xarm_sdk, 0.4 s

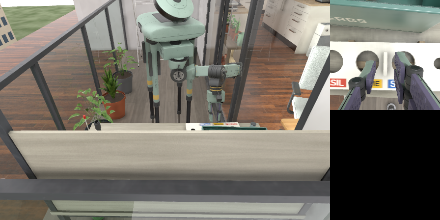R 664 59 103, 30 -7 -95, -25 -97 -1, 27. Base. Camera 1439 -415 807, -78 20 -59, 27 96 -3
arm.set_servo_cartesian([663.8, 58.5, 102.7, -179.5, -18.2, -14.8])
arm.set_gripper_position(188)
base.move(0.0, 0.0, 0.0)

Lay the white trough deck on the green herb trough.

arm.set_servo_cartesian([662.8, 57.4, 90.8, -179.9, -18.0, -15.3])
